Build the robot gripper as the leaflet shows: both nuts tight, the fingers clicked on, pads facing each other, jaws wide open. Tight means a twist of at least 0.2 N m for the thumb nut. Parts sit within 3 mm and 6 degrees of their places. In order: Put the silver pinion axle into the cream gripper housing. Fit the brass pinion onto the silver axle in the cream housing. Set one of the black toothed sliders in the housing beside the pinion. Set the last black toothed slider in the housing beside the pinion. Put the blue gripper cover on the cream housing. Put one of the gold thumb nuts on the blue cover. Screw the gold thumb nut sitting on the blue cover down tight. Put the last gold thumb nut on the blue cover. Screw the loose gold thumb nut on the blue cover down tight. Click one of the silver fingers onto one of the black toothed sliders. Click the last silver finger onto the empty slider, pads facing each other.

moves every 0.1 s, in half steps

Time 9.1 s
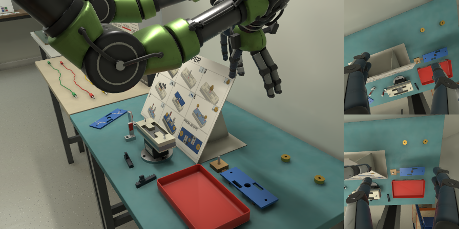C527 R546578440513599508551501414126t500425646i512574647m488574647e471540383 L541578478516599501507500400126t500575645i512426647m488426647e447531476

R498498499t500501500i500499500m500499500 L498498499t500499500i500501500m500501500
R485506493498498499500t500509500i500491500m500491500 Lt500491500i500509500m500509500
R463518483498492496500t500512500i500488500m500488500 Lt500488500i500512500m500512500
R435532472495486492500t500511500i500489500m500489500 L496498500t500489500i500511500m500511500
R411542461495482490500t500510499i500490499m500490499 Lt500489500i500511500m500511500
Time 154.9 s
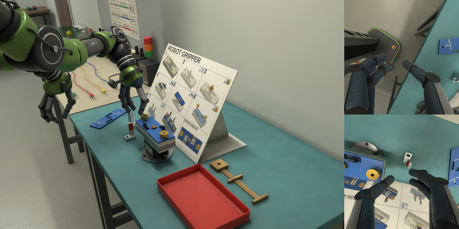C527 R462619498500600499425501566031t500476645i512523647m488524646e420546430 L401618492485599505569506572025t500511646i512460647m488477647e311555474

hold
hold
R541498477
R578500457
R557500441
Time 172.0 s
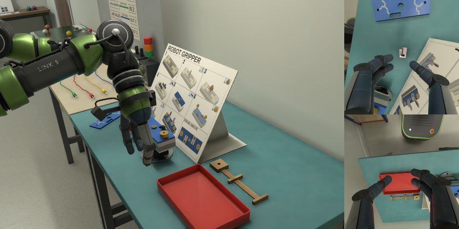C527 R477598398500600501451499587040t500470646i512528647m488528647e395549368 L457625519486599506570506572034t500526646i512474647m488475647e373548478

L491536506
L494544506498502499500
L498552503
L499554502
L500552500
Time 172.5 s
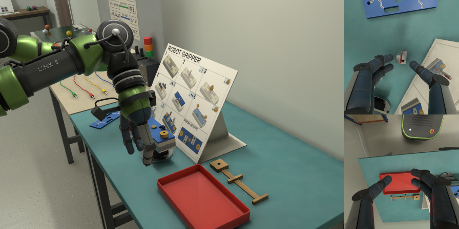C527 R477598398500600501451499587040t500470646i512528647m488528647e395549368 L457636520486599505570506571034t500526646i512474647m488475647e375548479

L498546499
L498536499
L498526499
L498514499
hold
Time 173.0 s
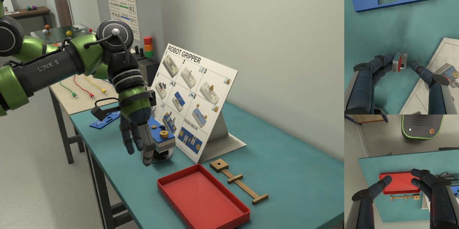C527 R477598398500600501451499587040t500470646i512528647m488528647e395549368 L457643520486599505570506571034t500526646i512474647m488475647e379547480

hold
hold
Lt500494500i500506500m500505500
hold
Lt500494500i500506500m500506500
Lt500494500i500506500m500506500
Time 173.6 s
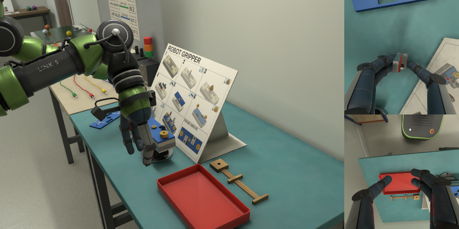C527 R477598398500600501451499587040t500470646i512528647m488528647e395549368 L456643520486599505570506571022t500520646i512480647m488481647e379547480

Lt500494500i500506500m500506500
Lt500499500i500506500m500502500
Lt500494498i500505498m500505498
L500496500t500484493i500512495m500512495
L500484500t500475487i500518492m500519492
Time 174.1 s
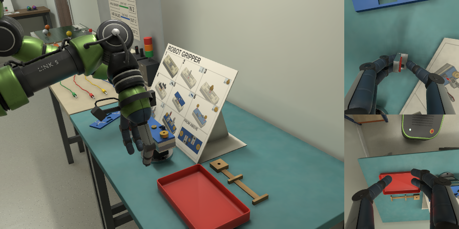C527 R477598398500600501451499587040t500470646i512528647m488528647e395549368 L457643520486599505570506571017t500517645i512483647m488483647e379547480

L499468497500496500500t500473486i500520491m500520491
L502444489500486500500i500521491m500521491
L509420479500476500500t500475488
L517400466500462500500
R498500499 L522390455500450500500
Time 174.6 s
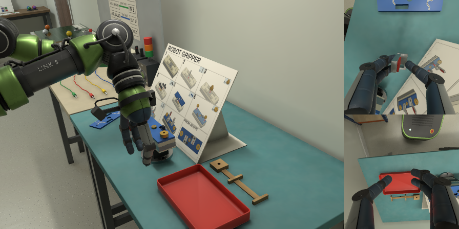C527 R477598398500600501451499587040t500470646i512528647m488528647e395549368 L459627515486599503557506582016t500516645i512483647m488483647e376548479

L526386448500442500500
L531390441500440500500
L538412429499438502500
L545438415499438502500
L553466399499438502500
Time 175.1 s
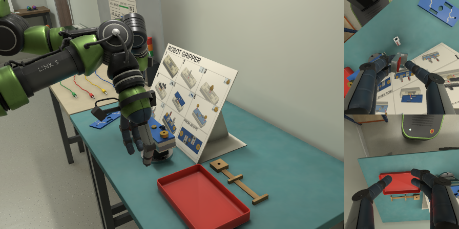C527 R477598398500600500451499587040t500470646i512528647m488528647e395549368 L467607500487599496513505599016t500516645i512483647m488483647e384546477

L559484390499438502500
L561498387499440502500
L559508390499442502500
L552520400499446502500
L543528414497450501500
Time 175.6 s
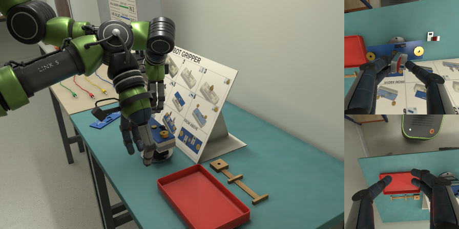C527 R477598398500600501451499587040t500470646i512528647m488528647e395549368 L480609475489599491467505594016t500516645i512483647m488483647e405538471

L532528435498460499500
L522524455498472499500
L513516473498484499500
L506508487500492500500
L500502496500496500500
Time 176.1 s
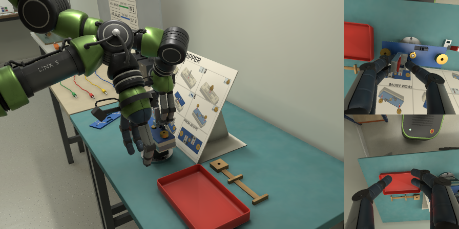C527 R477598398500600501451499587040t500470646i512528647m488528647e395549368 L485614467491599488451506587016t500516645i512483647m488483647e417531468

hold
hold
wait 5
L496498502
hold
hold
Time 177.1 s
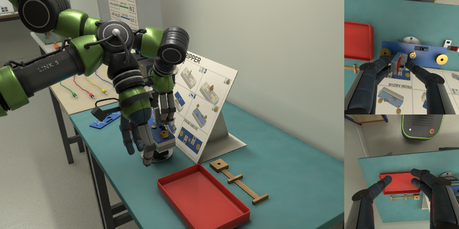C527 R477598398500600501451499587040t500470646i512528647m488528647e395549368 L485614467491599488451506587016t500516645i512483647m488483647e417531468

hold
L497502501497500498500
L499504502494500498500t500476489i500522490
L498508503494498498500
L499510502496498500500
L497512501
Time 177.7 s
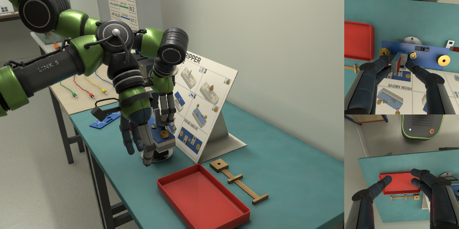C527 R477598398500600501451499587040t500470646i512528647m488528647e395549368 L485615467492599485450509586016t500516645i512483647m488483647e417531469

L497514501498500499500
L497514501
L497510501
L497504501
hold
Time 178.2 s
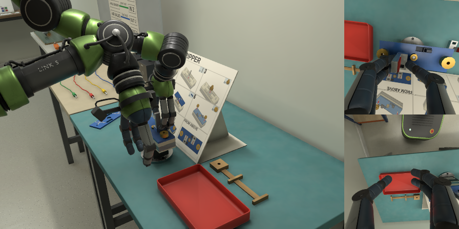C527 R477598398500600501451499587040t500470646i512528647m488528647e395549368 L485618467492598484450510586016t500516645i512483647m488483647e418530469

hold
L498502499t500475487i500523489m500523490
L499506497501500503500t500474487i500524489
L499514497
L498520499
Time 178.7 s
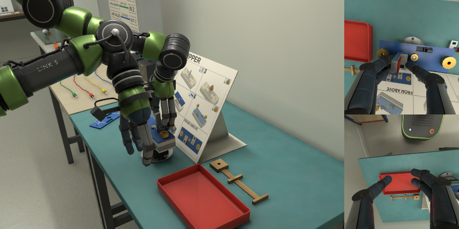C527 R477598398500600501451499587040t500470646i512528647m488528647e395549368 L485619467491598485450509586015t500516645i512484646m488484646e420528468

L498526499m500523490
L498528499t500472485i500522490
L498530499
hold
L496522500
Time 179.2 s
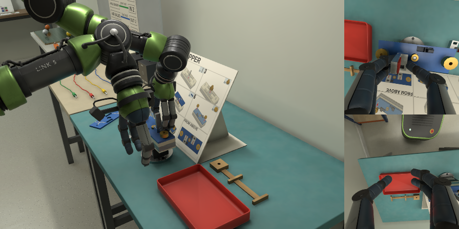C527 R477598398500600501451499587040t500470646i512528647m488528647e395549369 L485620467491598485450509586015t500516644i512484646m488484646e423525468

L496516500
L497506501
L497496501
L497488501
L497484498
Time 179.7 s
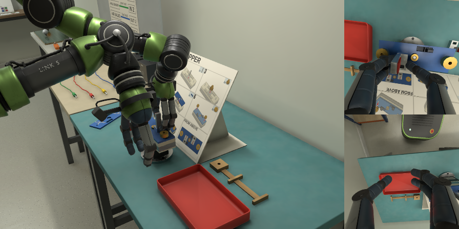C527 R478599398499600501451499587040t500470646i512528647m488528647e395549369 L485619467491598485450509586015t500516644i512483646m488483646e420528468

L497484498
hold
hold
hold
hold
L498492499t500479490i500518493m500518493
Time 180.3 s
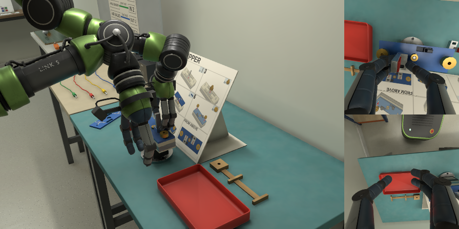C527 R478598398499600501451499587040t500470646i512528647m488528647e395549368 L485619467491598485450509586016t500516644i512483646m488483647e419529468

L497494501t500492497i500506498m500506498
L497494501t500501500i500499500m500499500
L497492501t500502500i500498500m500498500
L497474501t500503500i500497500m500497500
L497456501t500503500i500496500m500496500
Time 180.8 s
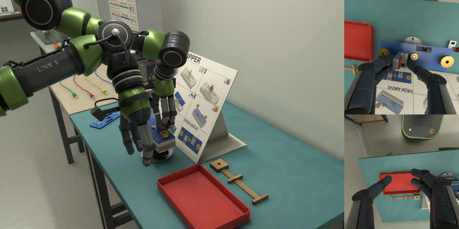C527 R477598398500600501451499587040t500470646i512528647m488528647e395549368 L485616467491598485450509586022t500520645i512480647m488481647e419529469

L494436501501498498500t500506500i500494500m500494500
L492428505499494494500
L484438511497486486500t500504501
L475456517494474477500
L463474524490458467500
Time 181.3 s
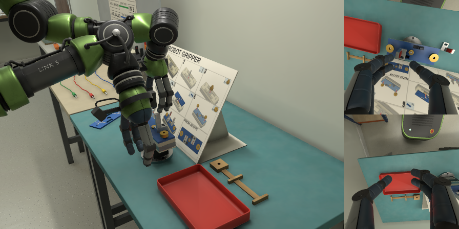C527 R477598398499600501451499587040t500470646i512528647m488528647e395549368 L483603469504598482442517580033t500526646i512475647m488475647e407537471

L456486531488444464500
L452492534487434465500
L451494535486426470500
L450496534485422476500
L450498534484422480500
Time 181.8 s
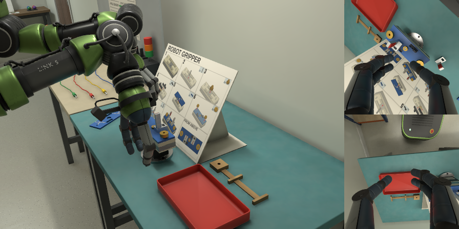C527 R477598398500600501451499587040t500470646i512528647m488528647e395549368 L473601476537591484416541536034t500526646i512475647m488475647e383546475

L451500532482422479500
L451502532482422479500
L451502532481422478500
L453500532480422480500
L454500530479422481500
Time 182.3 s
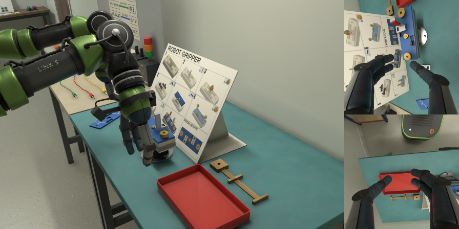C527 R477598398500600501451499587040t500470646i512528647m488528647e395549368 L463601484557582501420555476034t500526646i512475647m488475647e362549475

L458502528478422486500
L462510526476422489500
L467518522473422494500
L472530518471424498500
L480538513468424501500
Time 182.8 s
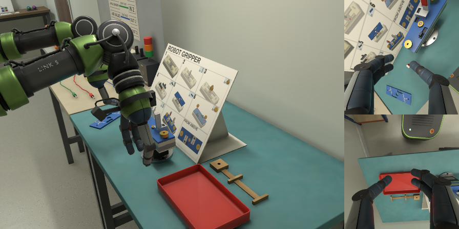C527 R477598398500600501451499587040t500470646i512528647m488528647e395549369 L456605490554582520455548425034t500526646i512475647m488475647e350548472

L482546513469424504500
L484548511467424507500
L484548511467426507500
L486546510466426509500
L485546512466426509500
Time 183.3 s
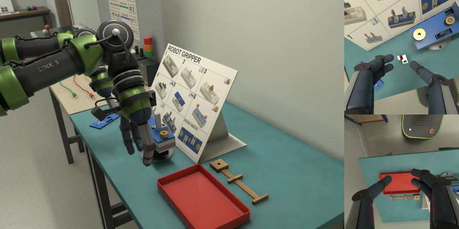C527 R477598398500600501451499587040t500470646i512528647m488528647e395549369 L453616493535591524506523403034t500526646i512475647m488475647e350548471

L485544512467428510500
L486538510473440509500
L490528508480454506500
L493518503488472504500
L496508502494484501500
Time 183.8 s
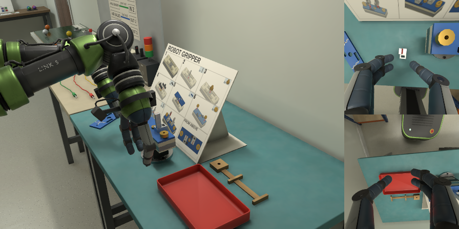C527 R477598398500600501451499587040t500470646i512528647m488528647e395549369 L450624495521596518543508410034t500526646i512475647m488475647e352549471

L497502501497494501500
hold
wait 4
L499500497
hold
hold
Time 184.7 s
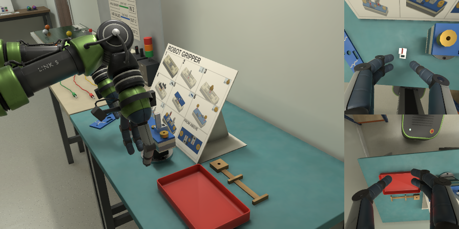C527 R477598398500600501451499587040t500470646i512528647m488528647e395549369 L450624495520596518544507410034t500526646i512475647m488475647e352549471

hold
L505508503
L511518505
L513532506
L511542505
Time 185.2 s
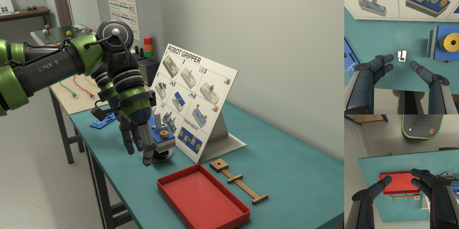C527 R477598398500600501451499587040t500470646i512528647m488528647e395549369 L452628495520596518544507410034t500526646i512475647m488475647e355549472

L505550503
L502552501501498498500
L498552499
L498548499
L498538499500500500500
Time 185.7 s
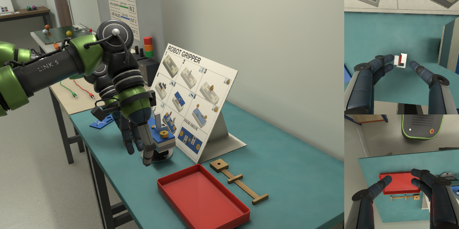C527 R477598398500600501451499587040t500470646i512528647m488528647e395549368 L453640496520596518545508411034t500526646i512475647m488475647e360549474

L498528499
L500514500
hold
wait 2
Lt500494500i500506500m500506500
hold
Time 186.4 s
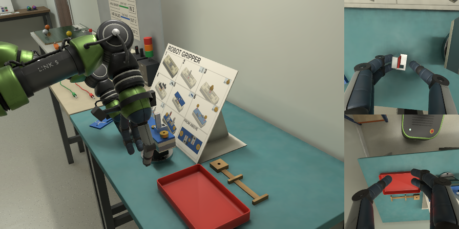C527 R477598398500600501451499587040t500470646i512528647m488528647e395549368 L453643496520596518545508411031t500525646i512476647m488476647e361549475

Lt500494500i500506500m500506500
Lt500494500i500506500m500506500
Lt500494500i500506500m500506500
Lt500499500i500501500m500503500
Lt500490496i500508497m500508497
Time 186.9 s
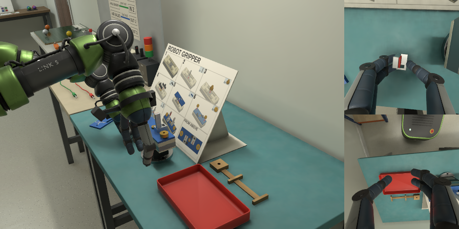C527 R477598398500600501451499587040t500470646i512528647m488528647e395549369 L453643496520596518545508411019t500519646i512482648m488482648e361549475

L498498499t500480490i500516493m500515493
L498486499t500473485i500521490m500521490
L498468499t500475487
L503442495i500522491m500521491
L506420490500498500500
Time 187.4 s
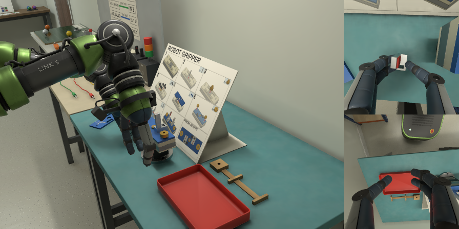C527 R477598398500600501451499587040t500470646i512528647m488528647e395549369 L454636495520596518545508411016t500516644i512483647m488483647e359549474

L510398485
L515386481500496500500
L522384474500496500500
L529392466500496500500
L542416453500496500500
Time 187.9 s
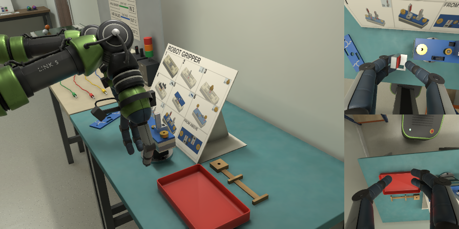C527 R477598398500600501451499587040t500470646i512528647m488528647e395549369 L458611490520596519547508412015t500516644i512483647m488483647e355549473

L553446439500496500500
L559486431500496500500
L560514432500496500500
L546530447
L531532463
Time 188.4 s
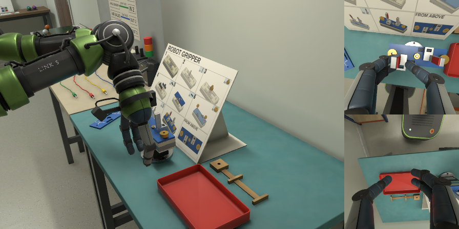C527 R477598398500600501451499587040t500470646i512528647m488528647e395549369 L471611476518596520550508414015t500516644i512483647m488483647e365549475

L515524481
L505512492
R497498501
L498500499
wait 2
L498498499
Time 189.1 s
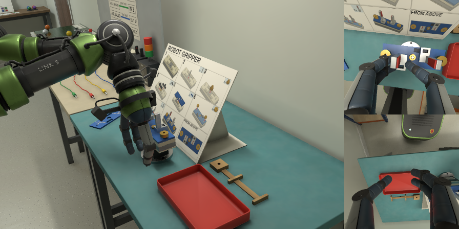C527 R477598398500600501451499587040t500470646i512528647m488528647e395549369 L472614474519596520550508414015t500516644i512483647m488483647e367549475

Lt500477489i500522490m500522490
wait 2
L498502499503498499500
L498504499506498499500
L498508499506498499500
L497510498504500500500
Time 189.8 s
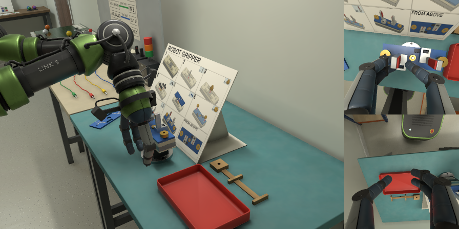C527 R477598398500600501451499587040t500470646i512528647m488528647e395549369 L472615474519596522551510414015t500516644i512483647m488483647e367549475

L497514498
L498514499
L498514499
L498510499
L498506499
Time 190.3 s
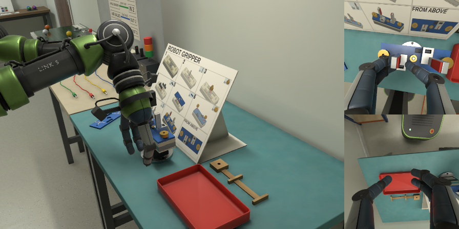C527 R477598398500600501451499587040t500470646i512528647m488528647e395549369 L472618474519596523550511414015t500516644i512483647m488483647e368549475

L498502499
hold
hold
L497502501501500498500t500475488i500524489m500524489
L496508502
L496514502502500497500
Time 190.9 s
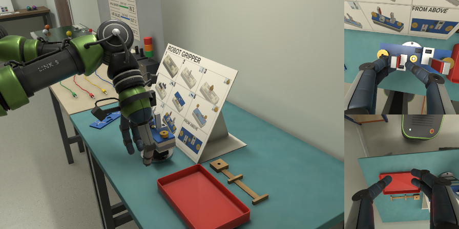C527 R477598398500600501451499587040t500470646i512528647m488528647e395549369 L472618474519595523550511414015t500516644i512483646m488483646e368549475

L494520501
L494526501
L496530502
L494532501t500474486i500523490m500523490
hold
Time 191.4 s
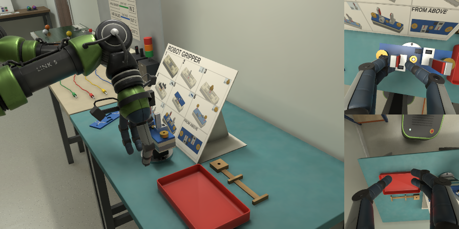C527 R477598398500600501451499587040t500470646i512528647m488528647e395549369 L473619474522595524551510414015t500515644i512482646m488483646e368549475

L493524503
L493518503
L493508503
L493498503
L494492501
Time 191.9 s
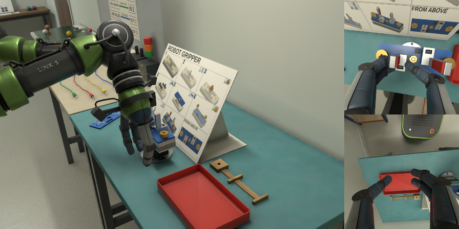C527 R477598398500600501451499587040t500470646i512528647m488528647e395549369 L473619474521595524550511414015t500515643i512482646m488482646e367549475

L494486501
hold
hold
hold
hold
hold
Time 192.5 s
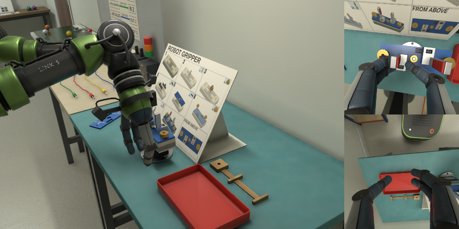C527 R478598398499600501451499587040t500470646i512528647m488528647e395549368 L472619474520595524551511414015t500516644i512483646m488483646e367549475

L497494501t500479490i500518493m500518493
L497496501t500493497i500506498m500506498
Lt500501500i500499500m500499500
L497494501t500502500i500498500m500498500
L498476499t500502500i500497500m500497500
L498456499t500503500i500496500m500496500
